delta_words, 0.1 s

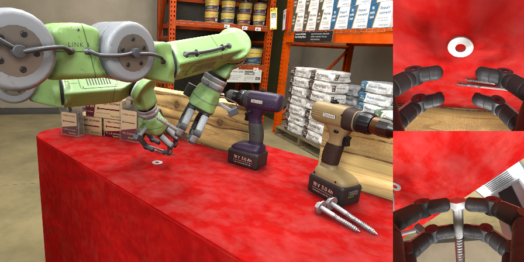R -23 234 784, -42 90 4, 0 4 -100, 13, tips 18 -15 129, 18 14 129, -18 11 129, -18 -10 129. L -96 341 1000, 23 88 41, -87 0 50, 35, tips 18 26 131, 18 -25 130, -18 -25 130, -18 25 130. Camera 382, 1 26 96, 100 -5 0

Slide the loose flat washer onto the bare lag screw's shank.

R right 0 close 13t500514490i500479486m500479486r500521486 L left 1 down 8 near 1 tipnear 6 tipleft 3 open 7t500503501i500496500m500496500r500503500
